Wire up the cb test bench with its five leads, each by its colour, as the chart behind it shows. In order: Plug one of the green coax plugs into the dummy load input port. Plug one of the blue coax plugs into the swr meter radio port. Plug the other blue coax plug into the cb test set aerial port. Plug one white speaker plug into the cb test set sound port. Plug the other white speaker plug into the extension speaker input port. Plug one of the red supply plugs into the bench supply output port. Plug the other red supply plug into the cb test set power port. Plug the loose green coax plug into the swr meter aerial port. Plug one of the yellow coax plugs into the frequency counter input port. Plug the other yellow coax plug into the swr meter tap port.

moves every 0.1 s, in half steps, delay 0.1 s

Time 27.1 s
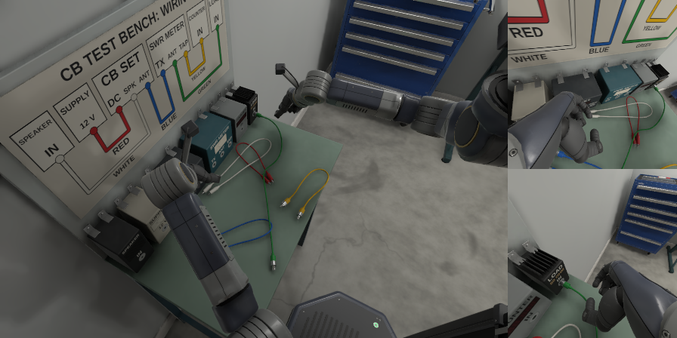C553 R521663435448585502532517593011t517529607i517566608m506544574r490540566l478539560e615621385 L475643356556574538579466449012t517472606i518434608m506457574r490460566l479461560e506631262

R483494451504492505500 L491514459
R474494426506490511500t500499500e506524476 L483522438497500497500
R468498410508488514500e509532469 L481528422495500493500
R465500402509486518500e508538460 L480530413495500493500
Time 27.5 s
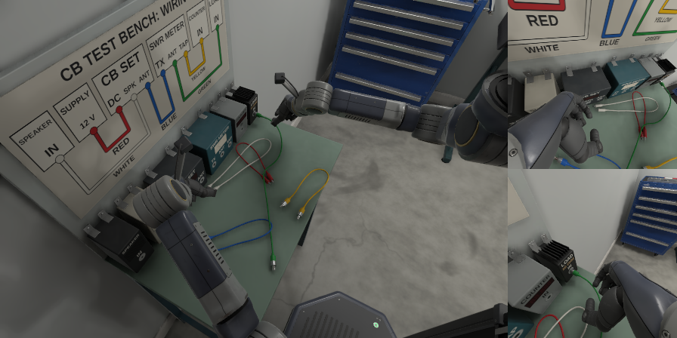C553 R517662423443582502525515596012t517528607i517567608m506544574r490540566l478539560e616625381 L473647346557573536579463450012t517472606i518434608m506457574r490460566l479461560e507634258

R464502400510486520500e506538455 L479532412495500493500
R464502400507486519500e502536454 L479532412495502493500
R464504400506486517500e499534458 L477532412495502493500
R465506402505486513500e493528464 L479532416498500494500
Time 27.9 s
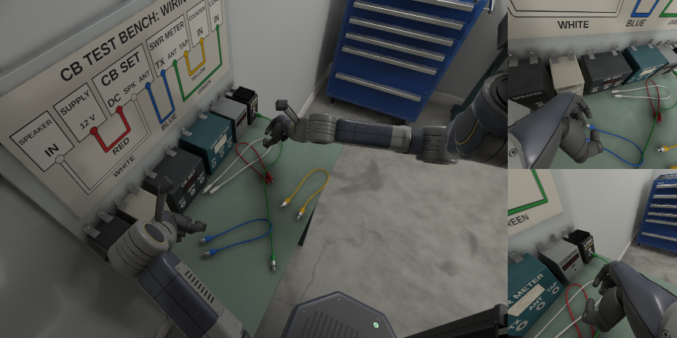C553 R509662402433574500513512598013t517527607i517567608m506544574r490540566l478539560e617633372 L468654327561571534576457451012t517472606i518434608m506457574r490460566l479461560e510638249

R465506402506486511500e488524468 L482528425498500494500
R465508402505484507500e482522475 L487522443496500495500
R465508402503482503500e473522480 L491514460
R465508402504484499500e465520481 L497506480
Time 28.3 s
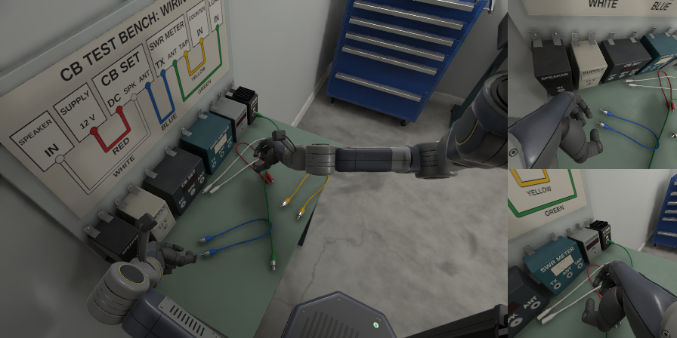C553 R501664380428569495501509600013t517527607i517567608m506544574r490540566l478539560e615639365 L465660312564570533575454452012t517472606i518434608m506457574r490460566l479461560e512641243

R465510402504484494500
R465512402505484490500
R466512404506482487500
R466512406505482485500e440518472
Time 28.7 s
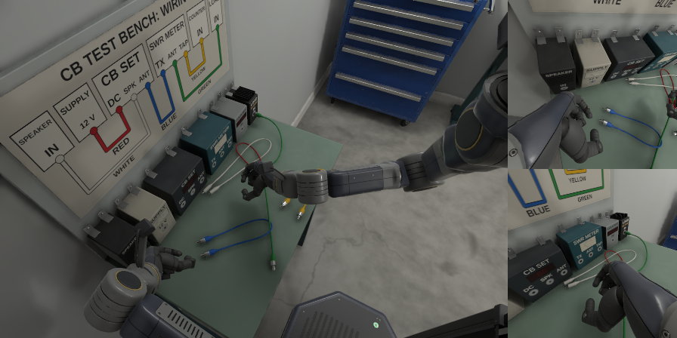C553 R493666359433573489489506599013t517527607i517567608m506544574r490540566l478539560e606643359 L464660311564570532575453453012t517472606i518434608m506457574r490460566l479461560e512641242

R470512409505484485500e433510481
R471514413506486483500e424500492
R470516415508484482500e412490506
R467516412508484482500e405482508
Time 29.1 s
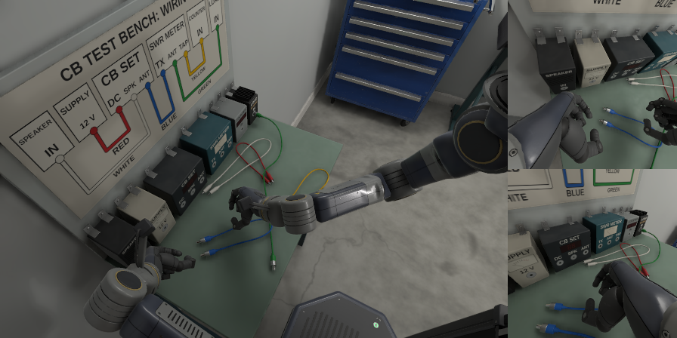C553 R486670339445582485478503598013t517527607i517567608m506544574r490540566l478539560e592646354 L464660311564570532575453453012t517472606i518434608m506457574r490460566l479461560e512641242

R468520410508484482500e401478499
R474518420508486486500e419478490
R482516441506488493500e446484488
R489510466 L502498499
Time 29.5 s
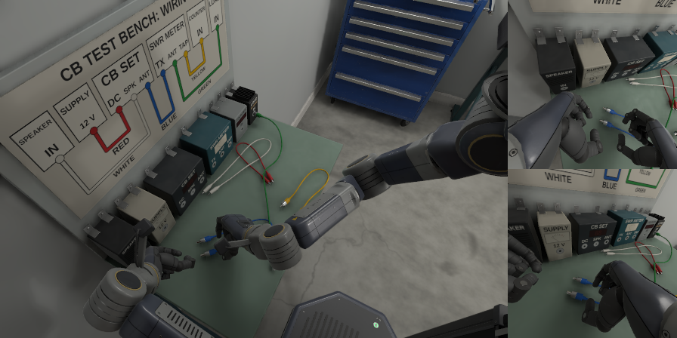C553 R480674322456589485468500595013t517527607i517567608m506544574r490540566l478539560e572642354 L464660311564570532575453452012t517472606i518434608m506457574r490460566l479461560e512641242

hold
hold
hold
R504500499
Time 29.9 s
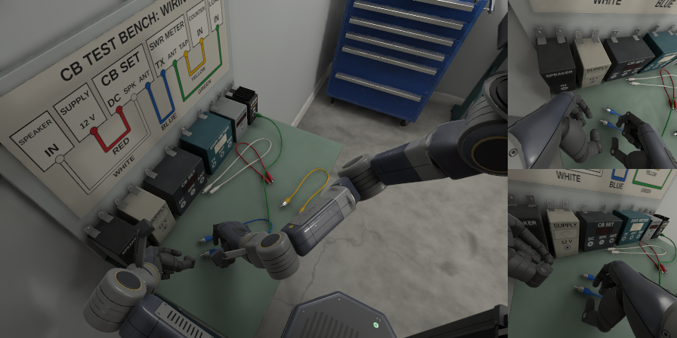C553 R479675319457589485467500594013t517527607i517567608m506544574r490540566l478539560e569641353 L464660311564570532575453452012t517472606i518434608m506457574r490460566l479461560e512641242

hold
L504498500
hold
hold
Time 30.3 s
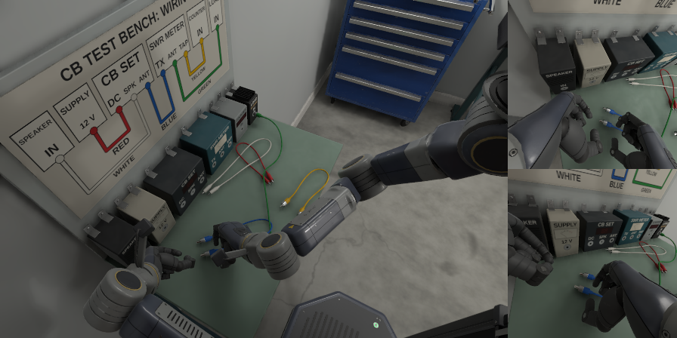C553 R479675319457589485467500594013t517527607i517567608m506544574r490540566l478539560e569641353 L464660311564570532575453452012t517472606i518434608m506457574r490460566l479461560e512641242

R500500500499500498500
R489512504
R479522508
R479524508
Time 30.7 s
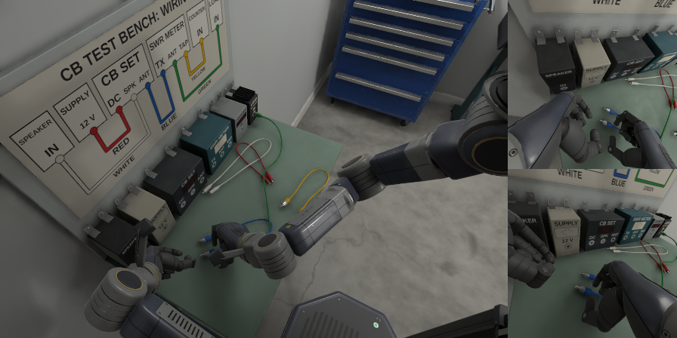C553 R478677320457589485467500594013t517527607i517567608m506544574r490540566l478539560e568640353 L464660311564570532575453452012t517472606i518434608m506457574r490460566l479461560e512641242

R484522504
R495520498
R503516492
R508514486
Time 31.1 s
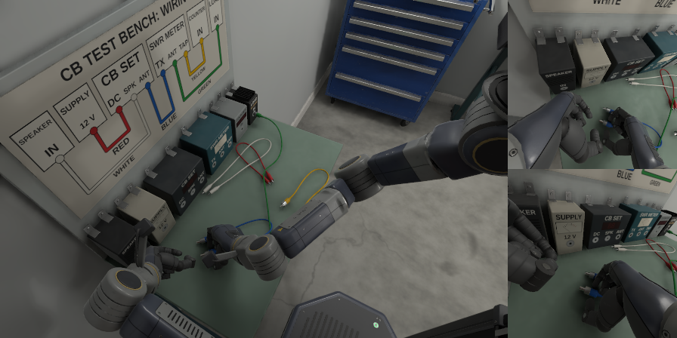C553 R475682320457589485467500594013t517527607i517567608m506544574r490540566l478539560e566640352 L464660311564570532575453452012t517472606i518434608m506457574r490460566l479461560e512641242

R508514486
R505506492
hold
R503504497
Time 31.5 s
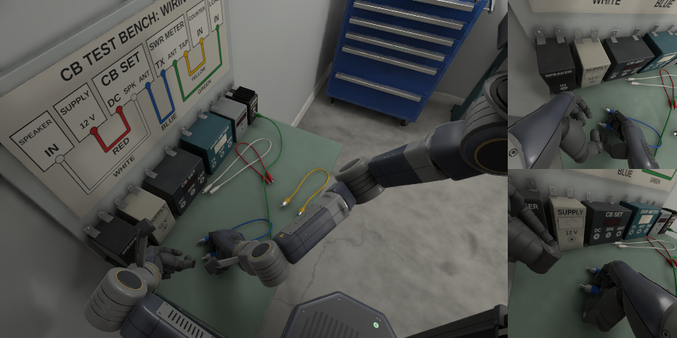C553 R476684318457589485467500594012t518528606i517567608m506544574r490540566l478539560e566640351 L464660311564570532575453452012t517472606i518434608m506457574r490460566l479461560e512641242

hold
hold
R503500497t500503500i500496500
R503496497t500504500i500495500
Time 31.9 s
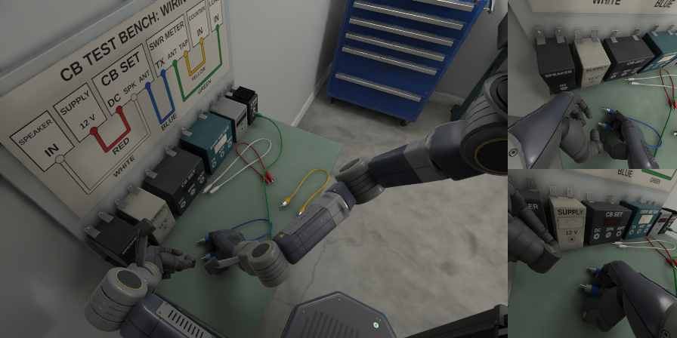C553 R476684318457589485467500594012t518528606i517567608m506544574r490540566l478539560e566640351 L464660311564570532575453452012t517472606i518434608m506457574r490460566l479461560e512641242

hold
Rt500503500i501495500
Ri501495500
Ri501495500
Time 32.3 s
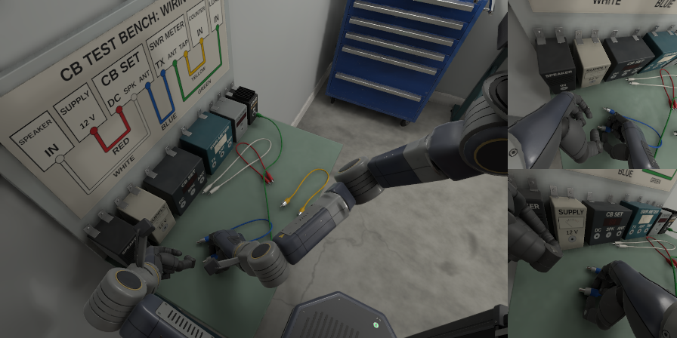C553 R476684318458589485467500594006t518532606i518562608m506544574r490540566l478539560e566640351 L464660311564570532575453452012t517472606i518434608m506457574r490460566l479461560e512641242

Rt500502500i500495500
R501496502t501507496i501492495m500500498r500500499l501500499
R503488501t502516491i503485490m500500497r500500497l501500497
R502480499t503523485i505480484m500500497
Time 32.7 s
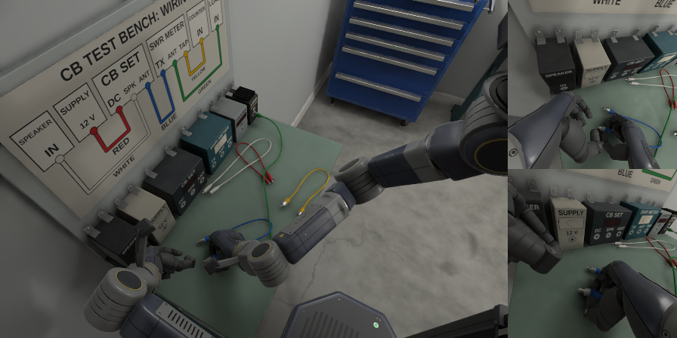C553 R476683318457589485467500594002t518533606i518557607m506544573r490540566l479539559e566640351 L464660311564570532575453452012t517472606i518434608m506457574r490460566l479461560e512641242

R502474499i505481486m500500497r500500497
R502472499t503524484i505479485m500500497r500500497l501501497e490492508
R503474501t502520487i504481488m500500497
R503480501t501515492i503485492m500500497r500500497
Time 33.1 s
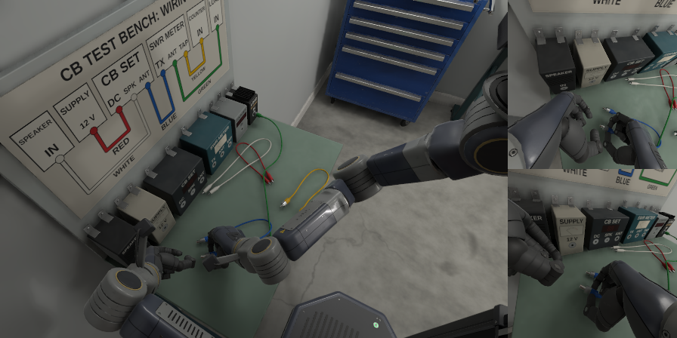C553 R476678318457589485467500594000t519535605i519557607m507544570r490540562l479539555e565640351 L464660311564570532575453452012t517472606i518434608m506457574r490460566l479461560e512641242

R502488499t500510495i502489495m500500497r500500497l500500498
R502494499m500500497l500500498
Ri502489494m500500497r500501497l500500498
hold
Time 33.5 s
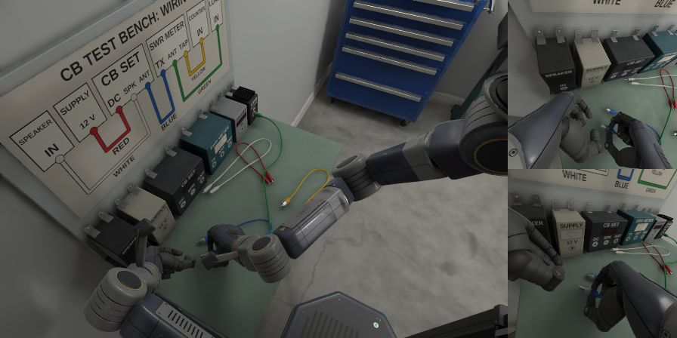C553 R476676318457589485467500594001t518535606i518557608m507544566r490540559l479540553e564639352 L464660311564570532575453452012t517472606i518434608m506457574r490460566l479461560e512641242

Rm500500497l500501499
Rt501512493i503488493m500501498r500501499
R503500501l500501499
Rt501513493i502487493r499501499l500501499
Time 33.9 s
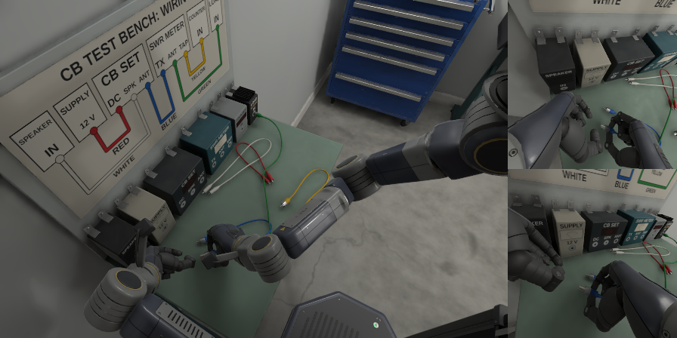C553 R476676318457589485467500594001t518535606i520557608m507545563r490541557l479541552e564639352 L464660311564570532575453452012t517472606i518434608m506457574r490460566l479461560e512641242

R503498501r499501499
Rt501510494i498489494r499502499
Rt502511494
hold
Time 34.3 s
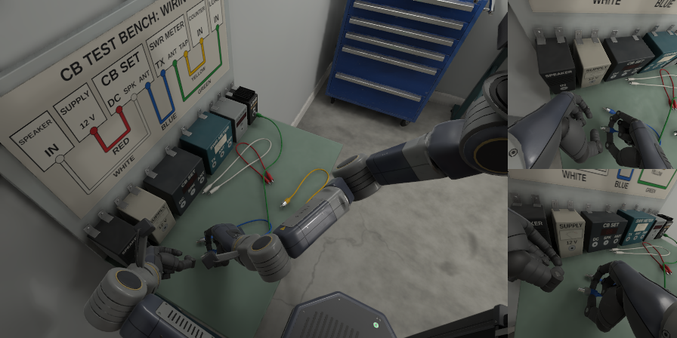C553 R476676318457589485467500594001t517535606i519557608m507545563r490542556l478542551e565639352 L464660311564570532575453452012t517472606i518434608m506457574r490460566l479461560e512641242

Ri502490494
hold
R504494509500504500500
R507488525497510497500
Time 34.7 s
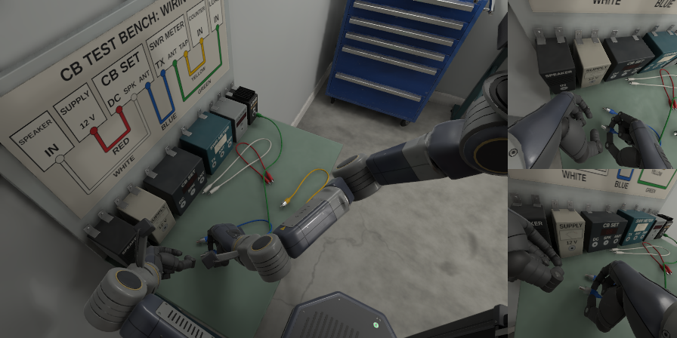C553 R476676318457589485467500594001t517534606i518557608m507545563r490543556l478542551e565639352 L464660311564570532575453452012t517472606i518434608m506457574r490460566l479461560e512641242

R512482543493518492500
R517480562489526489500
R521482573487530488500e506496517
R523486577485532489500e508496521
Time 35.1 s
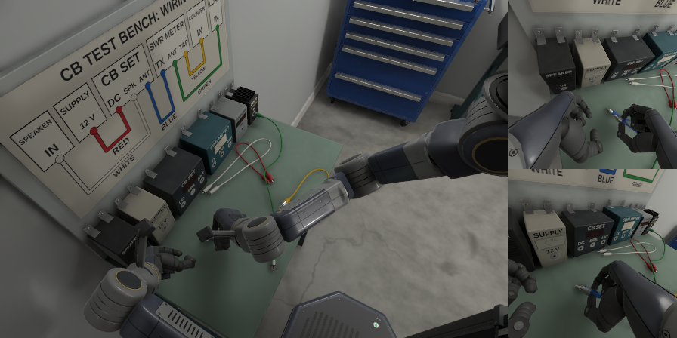C553 R478672327460591486479506598001t517534606i518557608m507545563r490543556l478542551e566639353 L464660311564570532575453452012t517472606i518434608m506457574r490460566l479461560e512641242

R524490581485532489500e511498517
R522494581486532490500e512498515
R521496582484532491500e510496515
R519500585482532492500e508496516
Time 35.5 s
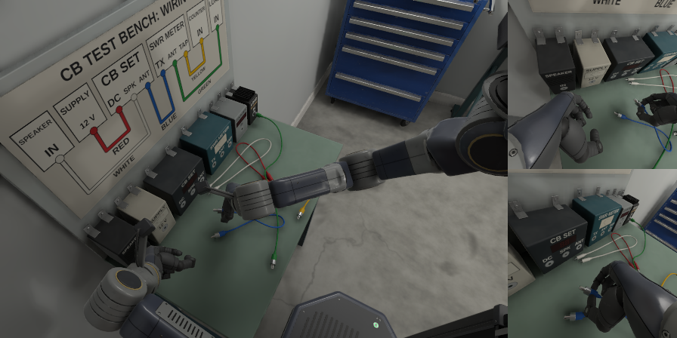C553 R483670347464592484507520598001t517534606i518557608m507545563r490543556l478542551e569639357 L464660311564570532575453452012t517472606i518434608m506457574r490460566l479461560e512641242

R516504586483532494500e505494518 L502500499
R512508587483532494500e501492519
R508512589481532496500e497488520
R500516590482530498500
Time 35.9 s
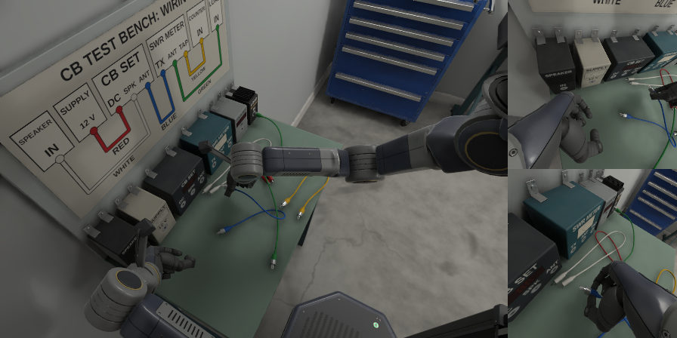C553 R485672366464591480531532589001t517534606i518557608m507545563r490543556l478542551e570638361 L464661311564570532575453453012t517472606i518434608m506457574r490460566l479461560e512641242

R492518580487524499500
R488516558491518499500t502512493i502489493
R491512531494510500500t503515492i503486492
Rt503514492i503487492
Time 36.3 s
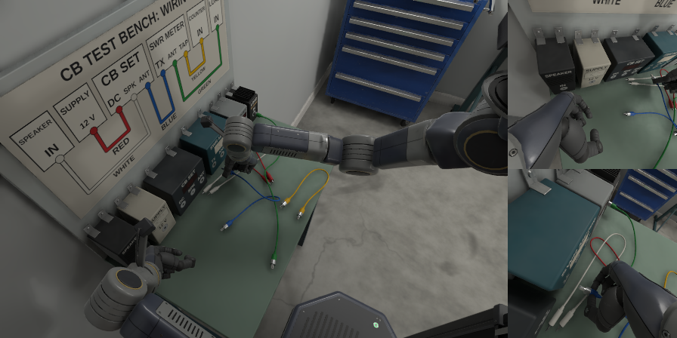C553 R483676381462589477546540579001t517534606i518557608m507545563r490543556l478542551e567634364 L464660311564570532575453453012t517472606i518434608m506457574r490460566l479461560e512641242

R503498501t502511494i502490494
hold
hold
hold
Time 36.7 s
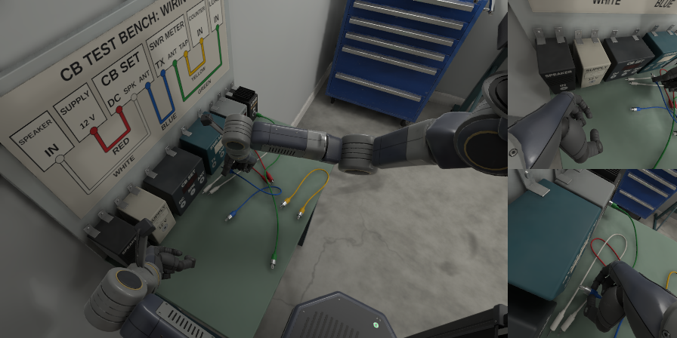C553 R483676382461589476546541579001t518534606i518557608m507545563r490543556l478542551e567634365 L464660311564570532575453452012t517472606i518434608m506457574r490460566l479461560e512641242

hold
R491500504
R481500507499498498500
R479500508
R483502506
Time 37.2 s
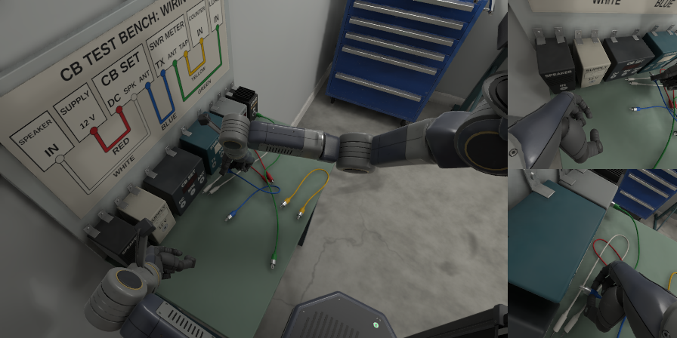C553 R481676383462589476546541579001t518534606i518557608m507545563r490543556l478542551e565632365 L464660311564570532575453453012t517472606i518434608m506457574r490460566l479461560e512641242

R488500507
R491498504
R493498503
R493498505
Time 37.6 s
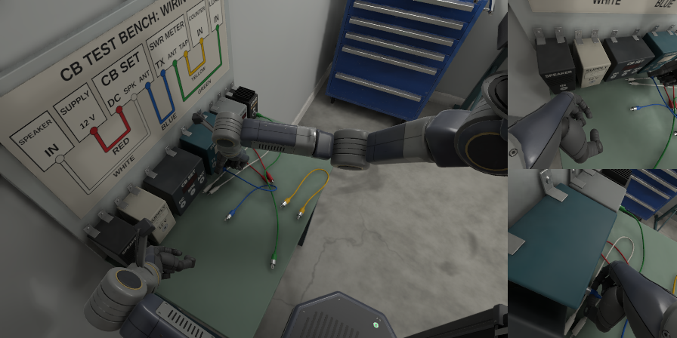C553 R477677384462589476546541579001t518534606i518557608m507545563r490543556l478542551e562630366 L464660311564570532575453453012t517472606i518434608m506457574r490460566l479461560e512641242

Rt502512494i503489493
Rt503514493i503486492
R496500501t503517491i502484490
Rt503518489i498481487
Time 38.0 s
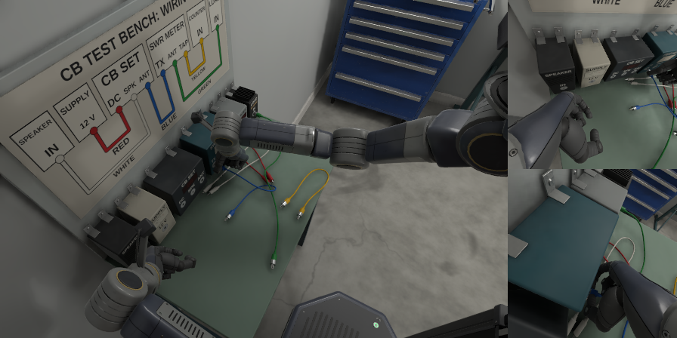C553 R477677385463590476546540579001t518535606i524557608m507545563r490543556l478542551e561630366 L464660311564570532575453452012t517472606i518434608m506457574r490460566l479461560e512641242

Rt505521487i503480486
Rt505523485i505479484
hold
hold
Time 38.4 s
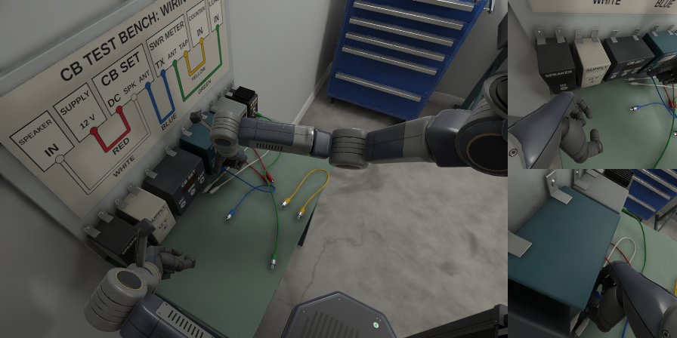C553 R476677384462589476546541579001t517535606i519557608m507545563r490543556l478542551e560629366 L464660311564570532575453452012t517472606i518434608m506457574r490460566l479461560e512641242

R501498502
R499498503
R497496503
R493496505
R491498505
